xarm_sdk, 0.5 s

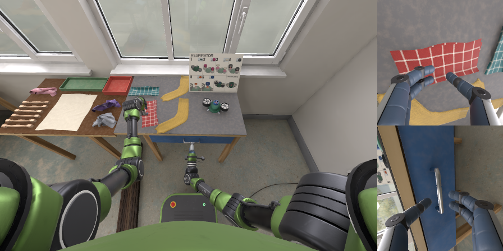R 501 -23 690, 88 -2 -47, -47 1 -88, 33, tips 0 -26 145, 12 25 146, -12 24 146. L 719 313 837, 28 0 -96, 96 -1 28, 22, tips 0 20 145, 12 -19 147, -12 -19 147. Base. Head 0 57. Camera 103 1 1599, 54 0 -84, 0 -100 0
right.set_servo_cartesian([500.9, -22.6, 690.1, -117.9, 0.0, -91.2])
right.set_gripper_position(222)
right.move_thumb(0.0, -25.5, 145.4)
right.move_index(11.5, 24.7, 146.5)
right.move_middle(-11.5, 24.3, 146.5)
left.set_servo_cartesian([719.5, 313.0, 837.5, 163.9, -0.1, 89.6])
left.set_gripper_position(147)
left.move_thumb(0.0, 19.9, 145.4)
left.move_index(11.5, -19.0, 146.8)
left.move_middle(-11.5, -18.9, 146.8)
base.move(0.0, 0.0, 0.0)
head.move(0.1, 57.2)

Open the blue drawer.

right.set_servo_cartesian([542.3, -22.1, 669.8, -118.0, 0.0, -91.3])
right.set_gripper_position(219)
right.move_thumb(0.0, -25.2, 145.3)
right.move_index(11.5, 24.7, 146.4)
right.move_middle(-11.5, 24.4, 146.4)
left.set_servo_cartesian([719.7, 313.1, 837.3, 163.9, -0.1, 89.6])
left.move_thumb(0.0, 20.5, 145.5)
left.move_index(11.5, -18.9, 146.8)
base.move(0.1, 0.1, 0.0)
